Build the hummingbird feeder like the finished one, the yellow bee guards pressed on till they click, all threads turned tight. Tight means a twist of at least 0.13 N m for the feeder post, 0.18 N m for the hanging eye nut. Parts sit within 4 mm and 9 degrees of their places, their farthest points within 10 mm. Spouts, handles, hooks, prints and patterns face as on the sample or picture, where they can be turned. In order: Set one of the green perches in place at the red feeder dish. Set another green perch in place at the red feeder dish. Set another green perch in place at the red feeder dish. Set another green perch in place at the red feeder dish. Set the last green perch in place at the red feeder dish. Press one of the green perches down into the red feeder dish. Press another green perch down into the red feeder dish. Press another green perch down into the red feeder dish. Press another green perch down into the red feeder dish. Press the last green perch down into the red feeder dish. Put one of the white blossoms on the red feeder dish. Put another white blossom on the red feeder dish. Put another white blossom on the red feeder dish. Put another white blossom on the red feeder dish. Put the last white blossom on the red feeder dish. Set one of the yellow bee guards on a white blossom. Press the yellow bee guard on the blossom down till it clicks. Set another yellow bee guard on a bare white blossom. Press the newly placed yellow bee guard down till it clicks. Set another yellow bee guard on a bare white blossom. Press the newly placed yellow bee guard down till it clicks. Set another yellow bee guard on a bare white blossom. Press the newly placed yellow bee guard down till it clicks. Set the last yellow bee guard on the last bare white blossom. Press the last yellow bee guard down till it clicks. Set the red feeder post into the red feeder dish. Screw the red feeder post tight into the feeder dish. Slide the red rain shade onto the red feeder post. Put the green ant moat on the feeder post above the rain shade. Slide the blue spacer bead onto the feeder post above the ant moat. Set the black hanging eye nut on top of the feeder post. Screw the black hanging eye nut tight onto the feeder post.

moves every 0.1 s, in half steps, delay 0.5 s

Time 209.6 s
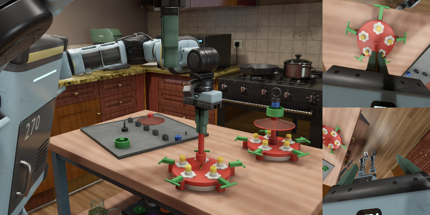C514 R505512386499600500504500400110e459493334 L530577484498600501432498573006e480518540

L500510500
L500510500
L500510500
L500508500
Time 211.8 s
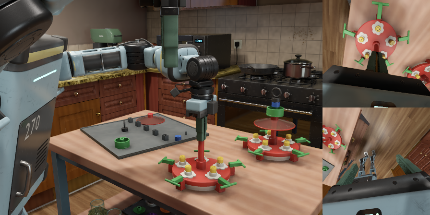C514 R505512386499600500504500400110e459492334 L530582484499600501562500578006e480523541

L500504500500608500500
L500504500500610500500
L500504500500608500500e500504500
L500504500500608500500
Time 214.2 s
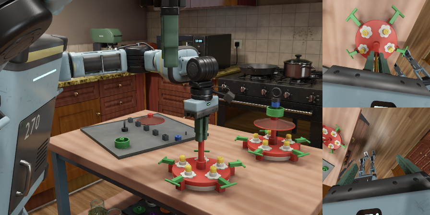C514 R505512386500600500504500400110e459492334 L530583484499600501434500425014e480526541

L500502500500392500500
L500500500500392500500
L500500500500392500500e500494500
L500500500500392500500
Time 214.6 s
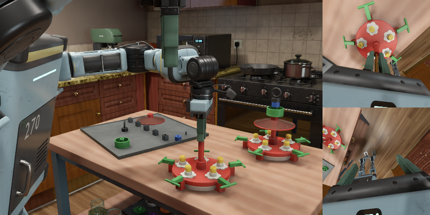C514 R505512386500600500504500400110e459492334 L530582484499600501480501402014e480526541

L500498500500392500500
L500500500500392500500e501494498
L500500500500392500500
L500500500500392500500
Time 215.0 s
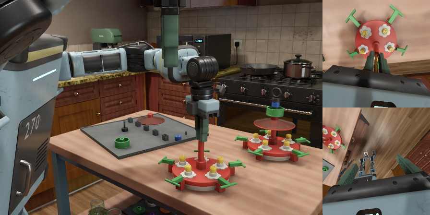C514 R505512386499600500504500400110e459492334 L530583484499600501556501417014e480526541

L500500500500392500500e501494498
L500500500500390500500
L500500500500392500500
L500502500500392500500e501494498
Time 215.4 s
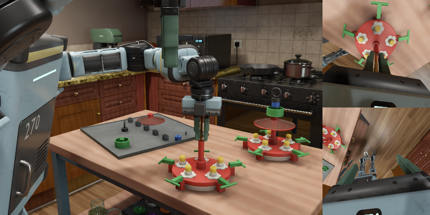C514 R505512386499600500504500400110e459492334 L530582484499600501599501483014e480524541

L500500500500392500500
L500498500500392500500
L500500500500392500500e498492499
L499502502500392500500
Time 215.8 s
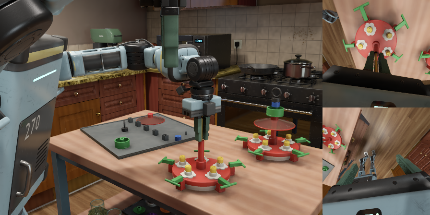C514 R505512386499600500504500400110e459492334 L530582484500600501580500560014e480523541

L500500500500392500500
L500500500500390500500e500494500
L500500500500392500500
L500500500500392500500e498490499
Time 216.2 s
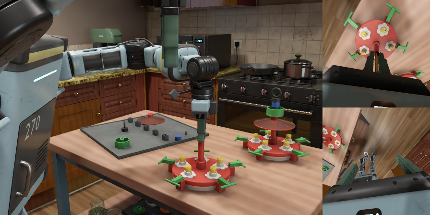C514 R505512386499600500504500400110e459493334 L530582484499600501513499599014e480522541

L500500500500392500500
L500498500500392500500
L500502500500398500500e500492500
L500500500501408498500
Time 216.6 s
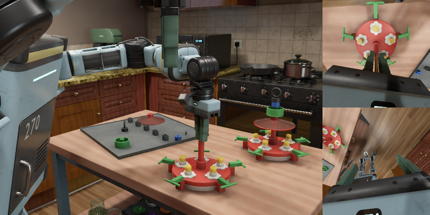C514 R505512386499600500504500400110e459493334 L530583484499600501437498578014e480521540

L500500500501434498500
L500498500500468500500
L500500500
hold
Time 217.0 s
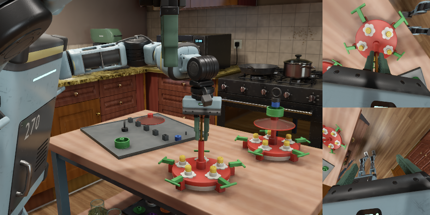C514 R505512386499600500504500400110e459492334 L530582484499600501400498509014e480520540

L500500500500502500486
L500500500
L500500500500500500500
hold
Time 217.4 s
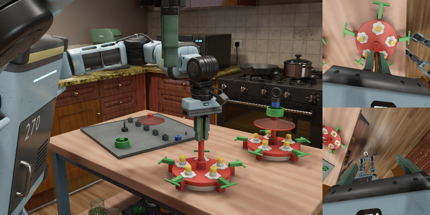C514 R505512386500600500504500400110e460493334 L530582484499600501408500461014e480518540

L500500500500518500500
L500502500500550500500
L500502500500578500500e500504500
L500504500500598500500
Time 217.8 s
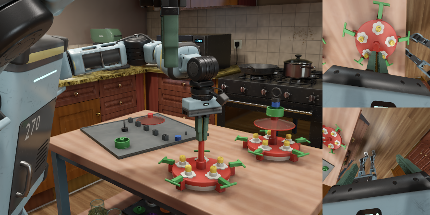C514 R505512386499600500504500400110e460493334 L530582484499600501408499462006e480518540

L500504500499606502500
L500504500499608502500e502508501
L500504500499608502500
L500504500499608502500
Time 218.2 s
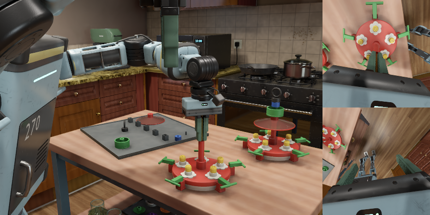C514 R505512386499600500504500400110e460493334 L530582484499600501401499485006e480519540

L500504500499608502500e500506500
L500504500499608502500
L500504500499608502500
L500504500499610502500e500506500
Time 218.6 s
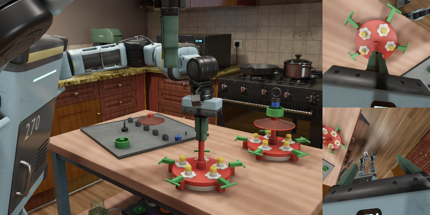C514 R505512386499600500504500400110e460493334 L530583484499600501419499559006e480520540

L500504500500610500500
L500504500502608501500
L500504500502608501500e501506498
L500504500500608500500
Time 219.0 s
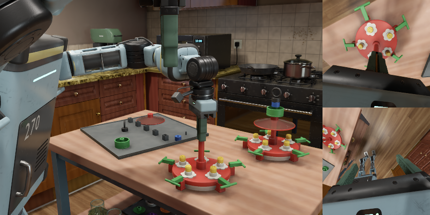C514 R505512386500600500504500400110e459492334 L530583484499600501486499599006e480522541

L500504500502608501500
L500504500502608501500e501504498
L500504500500610500500
L500504500500610500500
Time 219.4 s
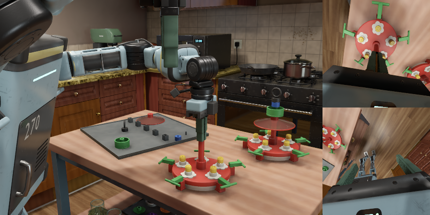C514 R505512386499600500504500400110e459492334 L530583484499600501562500579006e480523541

L500504500500610500500e501502498
L500504500500608500500
L500504500500608500500
L500504500500608500500e502504501
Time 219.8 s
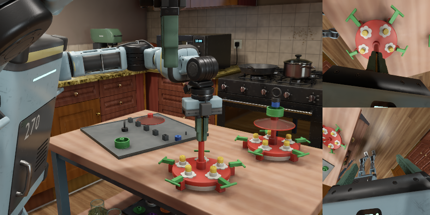C514 R505512386499600500504500400110e459492334 L530583484499600501599501510006e480524541

L500504500500608500500
L500504500500608500500
L500504500500608500500e500502500
L500504500500610500500
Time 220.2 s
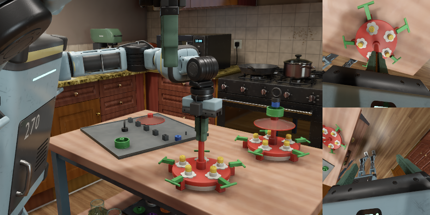C514 R505512386500600500504500400110e459492334 L530583484499600501576501435006e480525541

L500504500500604500500
L500502500500592500500
L500502500500566500500e500498500
L500502500500530500500
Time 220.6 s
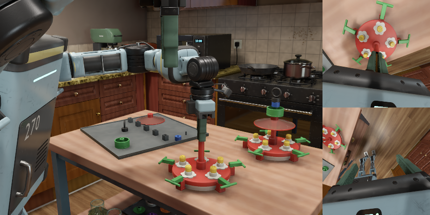C514 R505512386500600500504500400110e460493334 L530583484499600501506501400006e480526541

hold
hold
L500502500500500500510
L500502500500500500508
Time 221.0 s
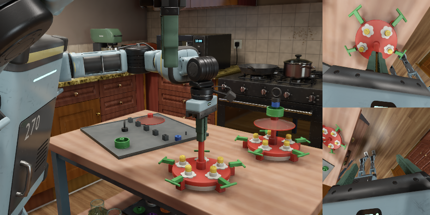C514 R505512386499600500504500400110e459493334 L530583484499600501439500421006e480527541

L500500500
hold
L500498500500494500500
L500500500500466500500
